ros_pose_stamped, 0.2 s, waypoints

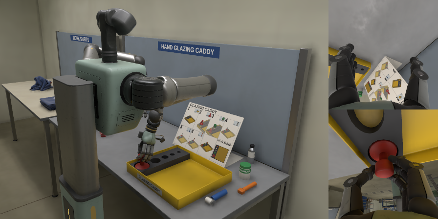R 254 77 91, -36 8 -93, -24 -97 1, 34, tips 0 -24 144, 23 20 146, 0 28 147, -23 11 143. L 487 349 237, 17 0 -99, 86 50 15, 126, tips 0 76 145, 23 -74 147, 0 -74 147, -23 -74 147. Base. Camera -500 -1022 772, 61 74 -30, 77 -63 1
right_pose: {position: {x: 0.2541, y: 0.0770, z: 0.0910}, orientation: {x: -0.975, y: 0.121, z: 0.185, w: 0.016}}
right_gripper: {position: 0.0341}
right_thumb: {thumb_x: 0.0000, thumb_y: -0.0241, thumb_z: 0.1444}
right_index: {index_x: 0.0230, index_y: 0.0200, index_z: 0.1461}
right_middle: {middle_x: 0.0000, middle_y: 0.0277, middle_z: 0.1469}
right_ring: {ring_x: -0.0230, ring_y: 0.0108, ring_z: 0.1434}
left_pose: {position: {x: 0.4874, y: 0.3494, z: 0.2374}, orientation: {x: 0.500, y: 0.862, z: 0.042, w: 0.074}}
left_gripper: {position: 0.1261}
left_thumb: {thumb_x: 0.0000, thumb_y: 0.0757, thumb_z: 0.1449}
left_index: {index_x: 0.0230, index_y: -0.0740, index_z: 0.1466}
left_middle: {middle_x: 0.0000, middle_y: -0.0740, middle_z: 0.1466}
left_ring: {ring_x: -0.0230, ring_y: -0.0740, ring_z: 0.1466}
base: {forward: 0.0000, left: 0.0000, turn_left: 0.000}

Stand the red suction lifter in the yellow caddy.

right_pose: {position: {x: 0.2532, y: 0.0768, z: 0.0813}, orientation: {x: -0.975, y: 0.122, z: 0.185, w: 0.016}}
right_gripper: {position: 0.0201}
right_thumb: {thumb_x: 0.0000, thumb_y: 0.0002, thumb_z: 0.1353}
right_index: {index_x: 0.0230, index_y: 0.0069, index_z: 0.1409}
right_middle: {middle_x: 0.0000, middle_y: 0.0039, middle_z: 0.1390}
right_ring: {ring_x: -0.0230, ring_y: 0.0080, ring_z: 0.1423}
left_pose: {position: {x: 0.4871, y: 0.3488, z: 0.2379}, orientation: {x: 0.504, y: 0.860, z: 0.042, w: 0.075}}
base: {forward: -0.0001, left: 0.0000, turn_left: 0.000}
